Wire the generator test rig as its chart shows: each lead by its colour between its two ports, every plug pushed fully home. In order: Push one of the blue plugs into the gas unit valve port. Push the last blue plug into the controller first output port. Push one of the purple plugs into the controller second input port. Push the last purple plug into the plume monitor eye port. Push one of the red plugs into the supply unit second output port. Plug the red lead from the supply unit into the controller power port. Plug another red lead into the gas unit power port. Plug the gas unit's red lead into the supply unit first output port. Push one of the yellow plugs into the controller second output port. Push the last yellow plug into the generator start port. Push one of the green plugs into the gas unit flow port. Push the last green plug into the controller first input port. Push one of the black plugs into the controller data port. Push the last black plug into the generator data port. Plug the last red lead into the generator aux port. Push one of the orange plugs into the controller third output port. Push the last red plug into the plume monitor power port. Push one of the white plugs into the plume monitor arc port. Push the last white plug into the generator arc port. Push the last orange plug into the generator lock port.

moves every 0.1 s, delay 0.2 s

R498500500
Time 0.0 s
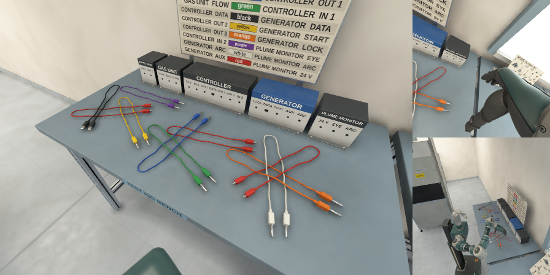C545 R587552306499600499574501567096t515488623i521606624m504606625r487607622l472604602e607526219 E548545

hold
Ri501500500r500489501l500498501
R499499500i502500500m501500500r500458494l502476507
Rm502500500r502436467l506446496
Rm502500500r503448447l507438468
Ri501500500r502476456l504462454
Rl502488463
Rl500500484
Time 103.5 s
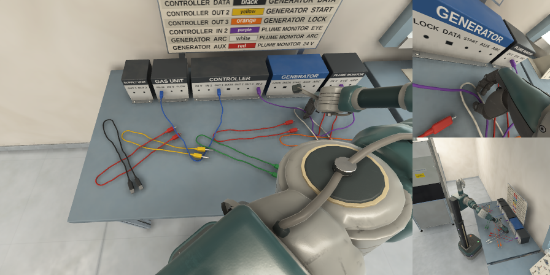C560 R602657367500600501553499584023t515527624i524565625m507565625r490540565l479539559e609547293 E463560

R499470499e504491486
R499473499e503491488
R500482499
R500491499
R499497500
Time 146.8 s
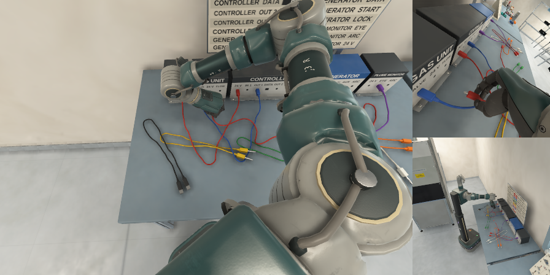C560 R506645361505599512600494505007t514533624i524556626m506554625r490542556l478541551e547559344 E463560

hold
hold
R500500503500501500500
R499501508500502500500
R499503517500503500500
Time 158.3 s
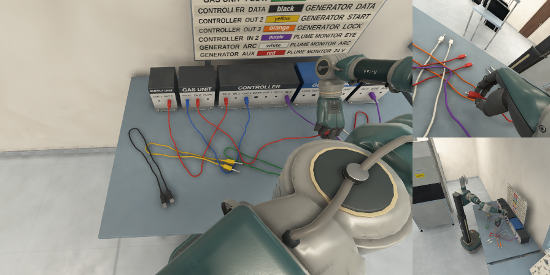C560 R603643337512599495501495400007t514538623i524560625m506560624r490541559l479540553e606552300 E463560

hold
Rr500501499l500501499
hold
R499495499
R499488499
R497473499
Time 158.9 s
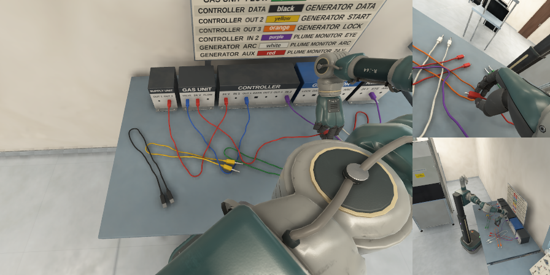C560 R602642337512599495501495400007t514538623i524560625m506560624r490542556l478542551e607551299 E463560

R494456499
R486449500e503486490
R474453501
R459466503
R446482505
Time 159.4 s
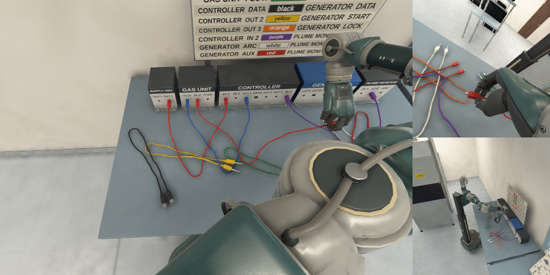C560 R599625337512599496501495400007t514538623i524560625m506560624r490542556l478542551e609548293 E463560

R439493505500498500500
R437498504500497500500
R436499504500496500500
R436500504499494500500
R437500504500491500500
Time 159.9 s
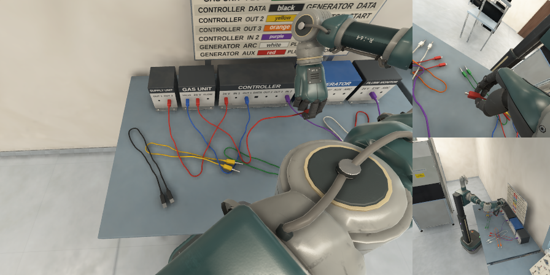C560 R572615339513599496504495400007t514538623i524560625m506560624r490542556l478542551e605549303 E463560

R437500504500489501500
R437499503500487501500
R437499503500484501500e455510539
R437499503500481500500
R437499503500479500500e443501535
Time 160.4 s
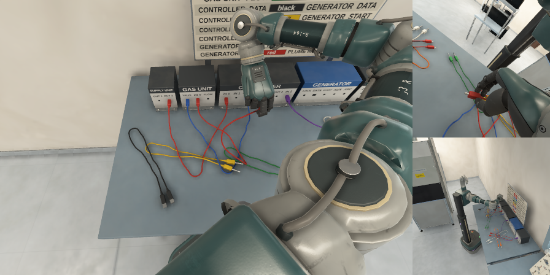C560 R538615342514599497522494403007t514538623i524560625m506560624r490542556l478542551e588556324 E463560

R437500502500476501500e438493531
R438499503501473501500e433480527
R438499503501470500500
R439498503501468500500
R438504502500466501500
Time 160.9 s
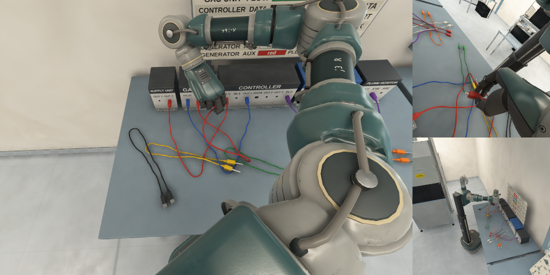C560 R504616344513599503560494420007t514538623i524560625m506560624r490542556l478542551e555554342 E463560

R439513503500465500500
R441526503501465500500
R445540503501466500500
R455548502500471501500
R468548501500479501500e449488484
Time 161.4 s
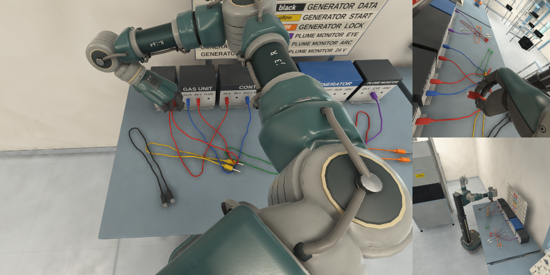C560 R471621347509599510595494471007t514538623i524560625m506560624r490542556l478542551e519554344 E463560

R482539501501487501500e459482486
R492524502
R500516498
R502505499500500501500
hold
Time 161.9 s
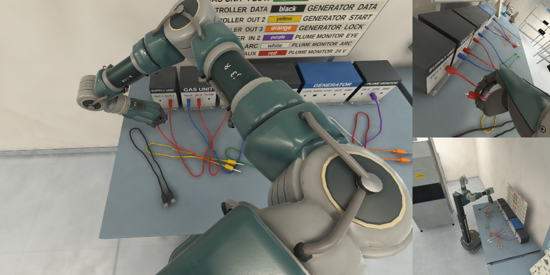C560 R456643348505599513600494504007t514538623i524560625m506560624r490542556l478542551e497556338 E463560

hold
hold
R499501503500502500500
R498502509499506500500
R497503517499511499500
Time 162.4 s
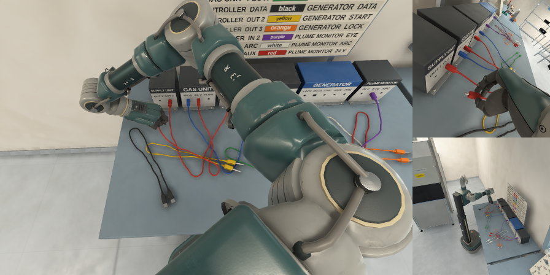C560 R456645348504599512600495504007t514538623i524560625m506560624r490542556l478542551e497557338 E463560

R497503524499515499500
R497503528499514500500
R497502528499511500500
R498501523
R499500516
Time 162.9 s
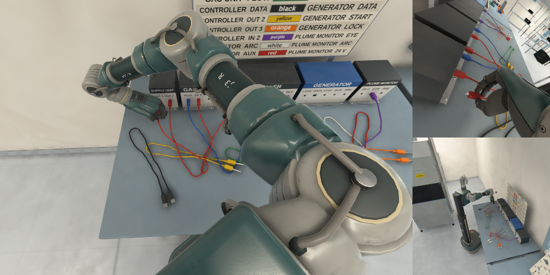C560 R455647359508599509599494485007t514538623i524560625m506560624r490542556l478542551e493562335 E463560

R500499509501500501500
R500499505
R500499502
R500499501
hold
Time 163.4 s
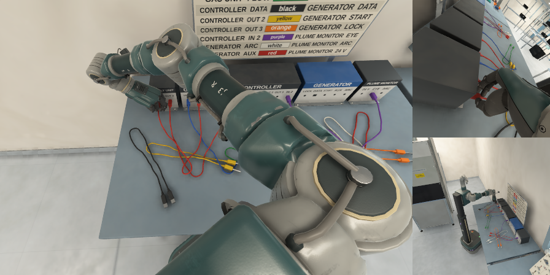C560 R454647367507599508598494480007t514538623i524560625m506560624r490542556l478542551e490566333 E463560

hold
hold
R500499503t503515495i498489497m500495498
R499499506
R499499509t503515495i498488496
R500499510t504516495m499494498
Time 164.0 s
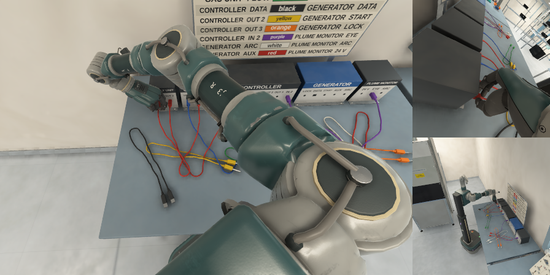C560 R454647368507599508598494480007t514538623i524560626m506560624r490542556l478542551e489566333 E463560

R500499513
R500499514
R499499510
R500499508502500500500
R500500502
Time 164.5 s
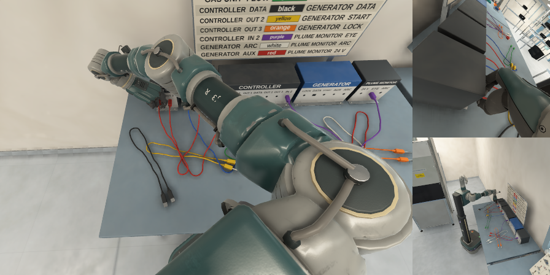C560 R453647372508599506598494479006t511541623i525562626m505562624r490542556l478542551e485569331 E463560

R501500495
R501499495t506514494i497485495m501490497
hold
R500499497
hold
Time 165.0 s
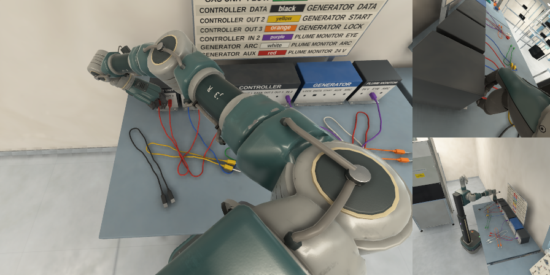C560 R454647370508599507598494479006t512540623i525561626m506561624r490542556l478542551e487567331 E463560

hold
Rt504509497i497491497m500495498r500500502l500499501
R499498498t503498500i499499499m500501500r500499503l501499503
R500495496t502489501i499504499m500505501r500498508l501497506
R500490493t502488501i499505499m500506501r500499505l501498507
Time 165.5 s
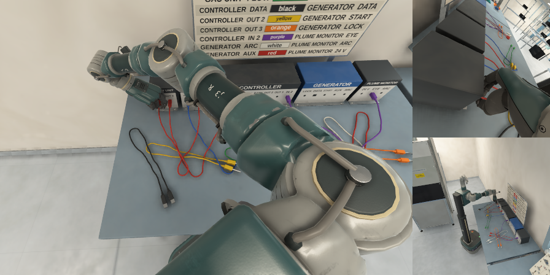C560 R454647370508599508598494479006t513539623i525561626m506560624r490542557l478541551e488567332 E463560

R502483488500501500500t501490501
R504477483500504500500t500496500r500500502
R509478481500509500500r500499503l500500501
R513484480500515500500t500501500r500500502l500500501
R519492480500523500500r500500502
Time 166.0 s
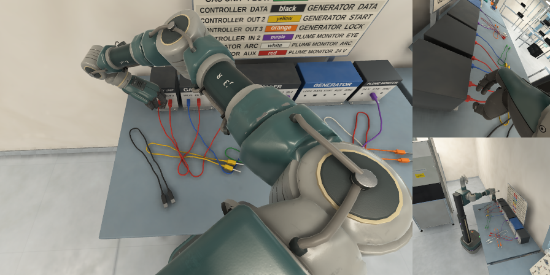C560 R455639365508599508597494475024t515527624i524566625m506566625r490541564l479539559e493561335 E463560

R523497480500529500500
R525500479500531500500
R526500479500532500500
R526500479500533499500
R526500478500533500500e543498508
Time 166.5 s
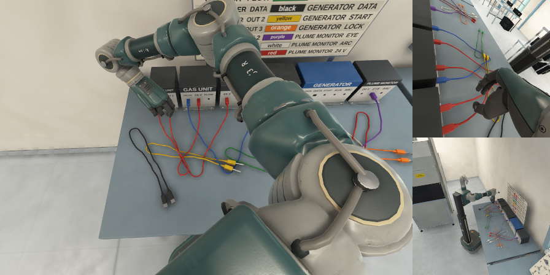C560 R466636354511599505575495434023t515528624i524566625m506566625r490540566l479539560e507558341 E463560

R526501478500533500500
R526500479500533500500
R526501480500533500500
R526501480499532500500
R523500481499529500500
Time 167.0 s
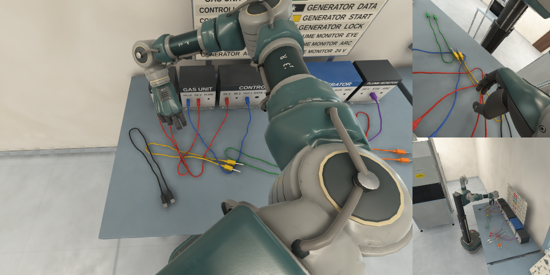C560 R480636343513599498524495403023t515528624i524566625m506566625r490540566l479539560e531557345 E463560

R519500484500524500500
R513500489500517500500
R508500493499510500500
R503500496
R501500498500501500500
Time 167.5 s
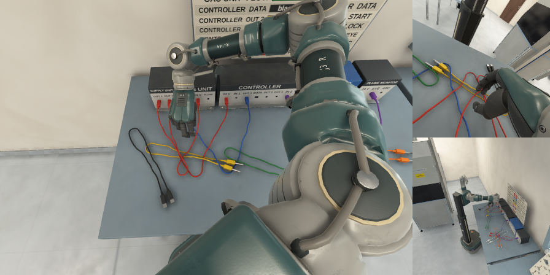C560 R489636336511599493481495402023t515528624i524566625m506566625r490540566l479539560e554557342 E463560

hold
R500499498
B499500500
B491498500
B477493500
B462488500
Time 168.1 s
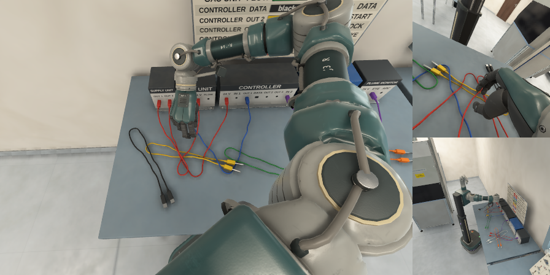C560 R490636335511599492479495402023t515528624i524566625m506566625r490540566l479539560e556557342 E463560

B452484499
B449483499
B453485499
B463488500
B478493500
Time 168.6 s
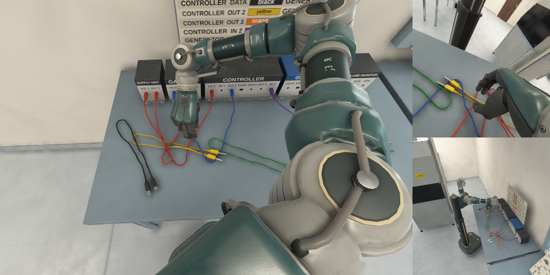C560 R491636335511599492478495402023t515528624i524566625m506566625r490540566l479539560e557557342 E463560

hold
hold
hold
hold
hold
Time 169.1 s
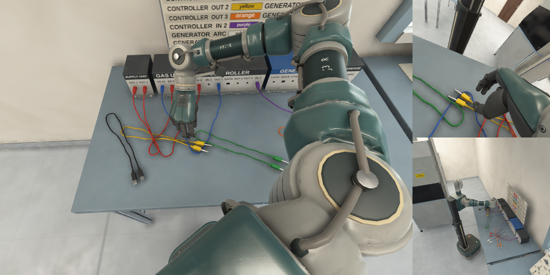C560 R489636335511599492479495402023t515528624i524566625m506566625r490540566l479539560e555557342 E463560

hold
hold
hold
R502500499
R505502499
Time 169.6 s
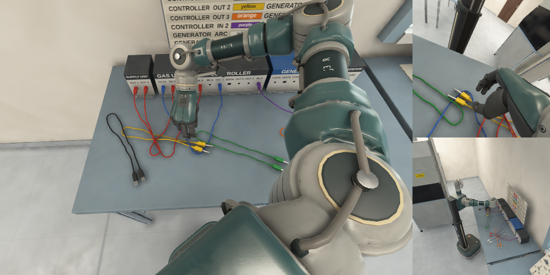C560 R490636335511599492479495402023t515528624i524566625m506566625r490540566l479539560e556557342 E463560

R508510499
R508519500
R505531500
R501538499
R500533499
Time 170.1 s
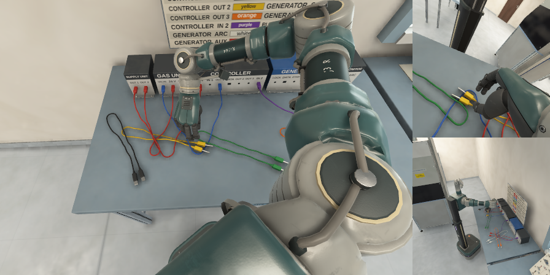C560 R493641335511599492478495402023t515528624i524566625m506566625r490540566l479539560e557558341 E463560

R500522499
R500510498
hold
R500501495
R499501492
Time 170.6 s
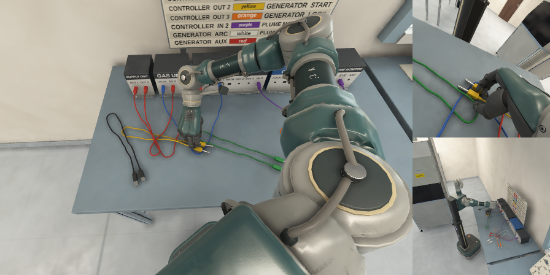C560 R493655335511599492479494402023t515528624i524566625m506565625r490540566l479539560e553565342 E463560

R499500491
R499500492
R499501495i500501501m500504502
R500502497
R501505500m500505502
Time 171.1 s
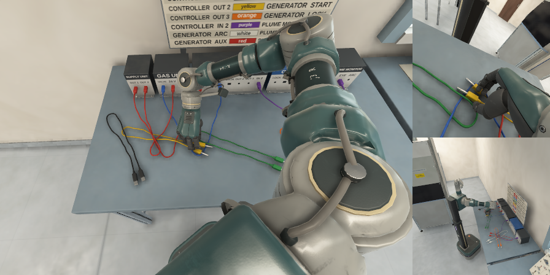C560 R493655333511599492478495402021t515528624i524565625m506563624r490540566l479539560e554565342 E463560

R501508501
R501509501i500502500m500506503
R502509500i500503500
Rm501508504
Ri501503501m501509505
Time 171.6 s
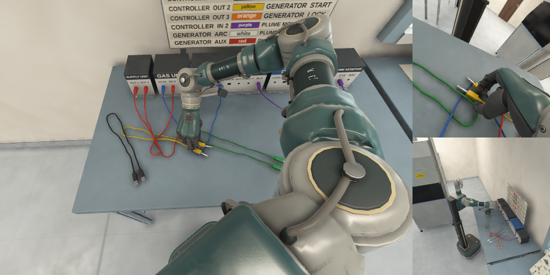C560 R492656334510599492478494403020t515528624i523564625m506563623r490540566l479539560e553566342 E463560

Ri501503501
Ri501503501m500510506
Rm500510506
R503505497i500504501m500511506
R503504497
R502503497m500512505
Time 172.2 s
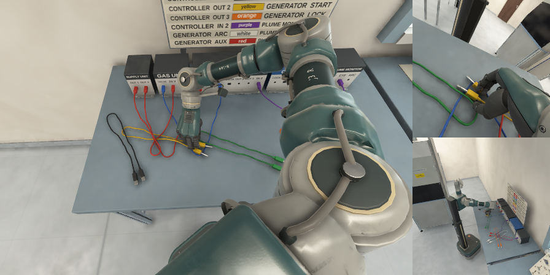C560 R492655334510599491478493403021t515528624i524566626m506563624r490540566l479539560e553566342 E463560

R502503495
R501503492i500501500m501512504
R500503490
R500504490i500500499m501513504
R501504492i500499499
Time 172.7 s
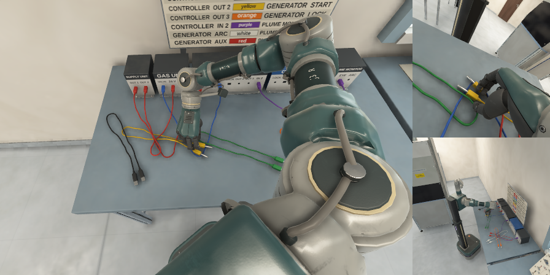C560 R492655333510599492478494403023t515528624i524568626m506564626r490540566l479539560e554565342 E463560

hold
R502504495m500515504
R503506499i500500501
R503507502m500516504
R503508502
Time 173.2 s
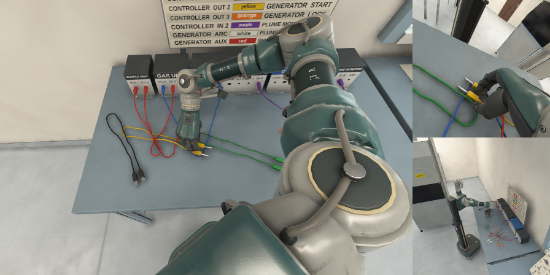C560 R492655332510599492478494403022t515528624i524566625m506564625r490540566l479539560e554565341 E463560

R503509500
hold
Rm501509502
Rm501507501
Rm501506501
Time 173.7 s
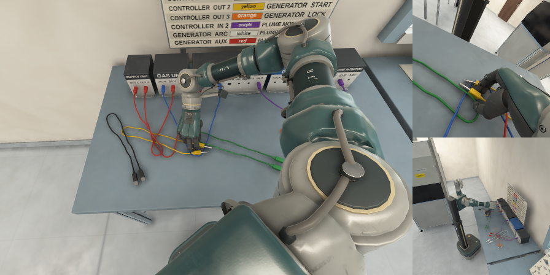C560 R492657334510599491478494403025t515528624i524566626m506570627r490540566l479539560e553566341 E463560

Rm501506501
Rm501505501
hold
Rm501504501
R502502495501501499500
R502501494501503499500m501503501
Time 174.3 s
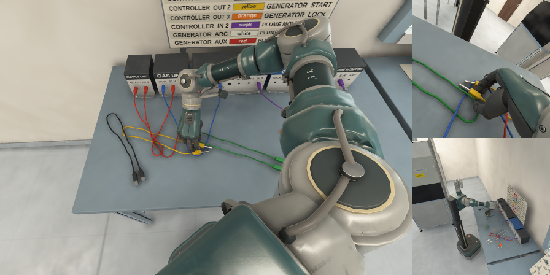C560 R492657334510599492478494403024t515528624i524566626m506568626r490540566l479539560e553566342 E463560

R502501494500504499500
R501501494500504499500
Rm500504501
R501501495501501500500i501503500
Ri501504500m500504501
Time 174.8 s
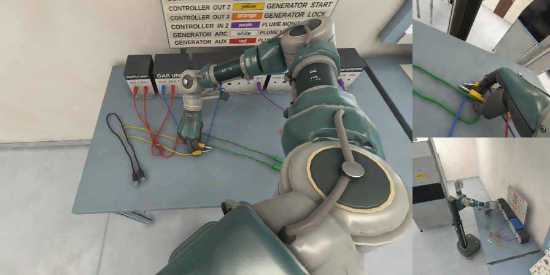C560 R493657333510599491472494404022t515528624i523563625m507567626r490540566l479539560e555566341 E463560

Ri501505500
Ri501506501m500504502
Ri501507502
hold
Ri501507502m500503501
